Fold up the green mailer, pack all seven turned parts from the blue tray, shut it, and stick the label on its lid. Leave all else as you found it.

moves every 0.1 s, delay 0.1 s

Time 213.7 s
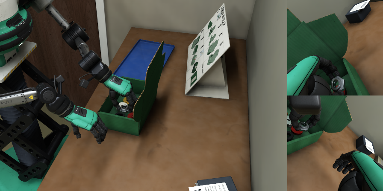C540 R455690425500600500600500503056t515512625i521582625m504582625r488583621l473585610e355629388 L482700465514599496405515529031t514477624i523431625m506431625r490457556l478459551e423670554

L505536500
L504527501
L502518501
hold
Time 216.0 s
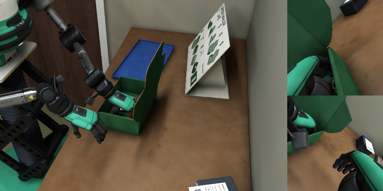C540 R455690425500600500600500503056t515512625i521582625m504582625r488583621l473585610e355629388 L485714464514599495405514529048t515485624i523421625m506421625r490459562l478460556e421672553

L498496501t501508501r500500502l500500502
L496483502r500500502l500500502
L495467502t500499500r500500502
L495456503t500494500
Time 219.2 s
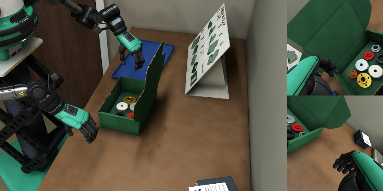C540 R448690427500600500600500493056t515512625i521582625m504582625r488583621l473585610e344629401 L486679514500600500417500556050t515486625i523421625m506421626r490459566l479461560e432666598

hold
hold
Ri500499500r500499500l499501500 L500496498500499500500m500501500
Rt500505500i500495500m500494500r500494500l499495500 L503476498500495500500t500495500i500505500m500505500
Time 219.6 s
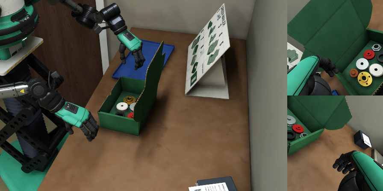C540 R448690428500600500600500493056t515512625i521582625m504582625r488583621l473585610e344629401 L486679515500600500417500555050t515486625i523421625m506421626r490459566l479461560e432666598

Rm500490500r500495500l500490500 L509457498500491500500
Ri500495500m500495500r499495500 L523454497499490502500t500495500i500505500m500505500
R502497501t500504500i500495500m500496500r499495500l500497499 L538466497499491504500t500497499i500501500m500502499
R511483508500501500500t500504500i500495500r500495500l500499500 L551476497498492506500t501489498i500505499m500506498r500500498l500499498
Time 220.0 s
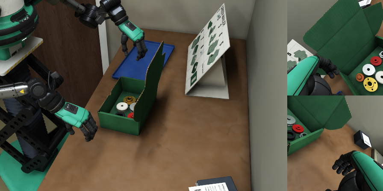C540 R448690428500600500600500493045t515516625i521577625m504575625r487577621l473576610e345630401 L493664514498600499411499545039t515481625i523427625m506427625r490459566l479461560e441660589

R522466516500502500500t500504500m500498500 L557481497497493506500t500498500i500501500m500501500r500501500l500499500
R528456521500503500500t500504499l500499500 L560483498497493506500t501493499i500504500m500503500r500500499l500500499
R529455521500503500500t501510498i500495499m500497499 L557484499497493505500t500504501i500499501m501498501r500500501l500500501
R530457520500504500500t500502500i500499500m499500500 L536490499498495503500i500499500
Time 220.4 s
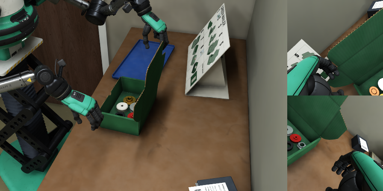C540 R456676435500600500599500490036t515522624i521572625m504573625r488573621l473575609e356636403 L515656513488599495407491536029t515474624i523430625m506430625r490460565l479461559e450647578

R532461518501505501500t500498501m500500501 L514496499l500500501
R537467515501507501500i500502501m500501501 Lm500499500
R542474512502510501500
R548482508504514502500e554497523
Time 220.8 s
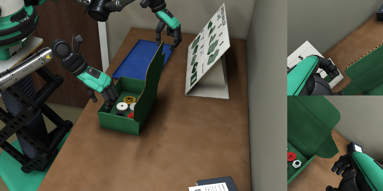C540 R470661441499600502598502481035t515522625i521572625m504572625r488573621l473575609e378639409 L521654512487599494406490533036t515479625i524428625m507428625r490460566l479461560e452645576

R553487504505517503500
R556490503505518503500
R552493503505516502500
R533495501503511501500
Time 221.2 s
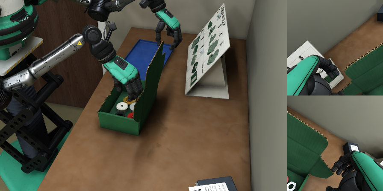C540 R492656444495599511591509460036t515522625i521572626m504572625r488573621l473575609e399635422 L522654512487599494406490533036t515479625i524428625m507428625r490460566l479461560e451645576

R512498500
hold
R499500499
hold
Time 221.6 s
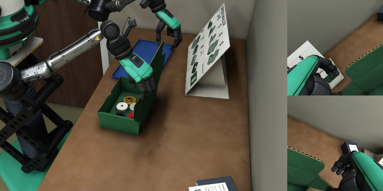C540 R498655444495599513588510454036t515522625i521572626m504572625r488573621l473575609e402634424 L522654513487599494406490533036t515479625i524428625m507428625r490460566l479461560e451645576

R500503500 L500502501
R498513500499499498500 L498513501499500499500
R496524500499499497500 L496524501499501498500
R495529500 L495529501
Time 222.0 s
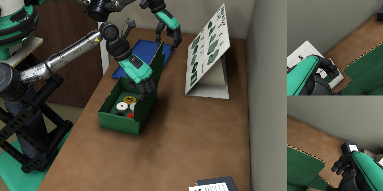C540 R497659444497599512589508455036t515522625i521572626m504572625r488573621l473575609e400637423 L521658513488599493406491534036t515479625i524428625m507428625r490460566l479461560e450648578

R496527501 L496527501
R497526501 L497526501500500499500
R498524501 L498524501
R499515500 L499516501
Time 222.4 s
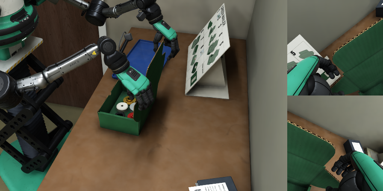C540 R496670444498599512589508455036t515522625i521572626m504572625r488573621l473575609e396642423 L520669513490599493406493534036t515479625i524428625m507428625r490460566l479461560e446654580

R499506500 L499506500
hold
hold
hold
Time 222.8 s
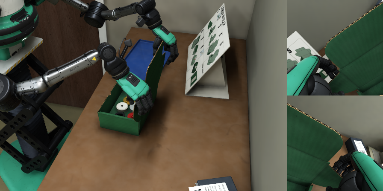C540 R496673444498599512589507455036t515522625i521572626m504572625r488573621l473575609e396643423 L520672513490599493406493534036t515479625i524428625m507428625r490460566l479461560e446655580

hold
hold
R500499500
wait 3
Rt500506500i500494500m500495500r500495500l500495500 Lt500494500i500504500m500505500
hold
Rt500506500i500494500m500495500r500495500l500495500 Lt500494500i500504500m500505500
Rt500505500i500494500m500494500r500495500l500495500 Lt500495500i500504500m500505500
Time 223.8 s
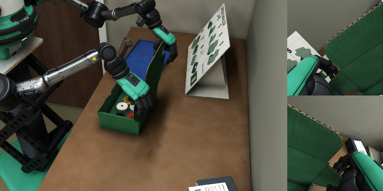C540 R496673444498599512589507455025t515527625i521566626m504567626r488568621l473570609e396643423 L520672513490599493406493534026t515473625i523432625m507433625r490460566l479461560e446655580

Rt500505500i500494500m500495500r500495500l500495500 Lt500495500i500504500m500505500
Rt500505500i500493500m500494500r500495500l500495500 Lt500495500i500504500m500505500
Rt500505500i500493500m500494500r500495500l500495500 Lt500495500i500504500m500505500
Rt500505500i500493500m500494500r500495500l500495500 Lt500495500i500504500m500505500
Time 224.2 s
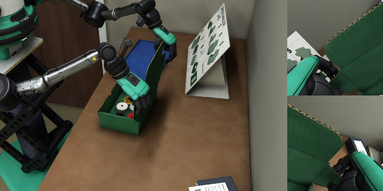C540 R496673444498599512589507455011t515533625i521558626m504560626r488561622l473563609e396643423 L520672513490599493406493534014t516467625i524437625m507439625r490460566l479461560e446655580

Rt500505500i500493500m500494500r500495500l500495500 Lt499495500i500504500m500505500
Rt499505499i500494499m500494499r500495500l500495500 Lt499495500i500505500m500505500
Rt499505500i500496499m500494500r500495500l500495500 Lt500495500i500505500m500505500
Rt500501500i500496499m500499500r500494500l500494500 Lt500500499i500505500m500505500
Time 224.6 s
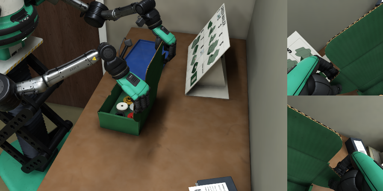C540 R496673444498599512589507455000t515538625i521553626m504553626r488555622l473557609e396643423 L520671513490599493406493534003t515462625i524443625m507445625r490460566l479461560e446655580

Rt501511496i499491497m500498499r500492500l500492500 Li500505500m500504500
Rt503522490i499485494m500496496 Li500505500m500500499
Rt504529486i498483492m500494496r501496498 Lt501492498i499502499m499503498
Rr501495497 Lt502481494i498505497m499507496r500500498l500500498
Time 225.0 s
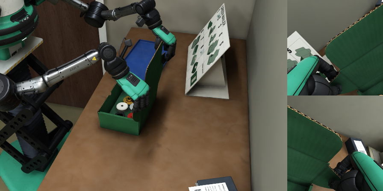C540 R496673444498599512589507455000t516539624i524551626m504552624r487550623l472549609e396643423 L520672513490599493406493534001t515463624i524447626m506448625r490460566l479461560e446655580

R500499501i496483493 Lt503472489i498509495m499512494r500500497l501500497
Rt502528487m501495498r500496498 Lt503472488i498512495m499513493
Ri497482492r501496498 Lt503474488i497512494m498514492r500500497l501499497
Lr500500497
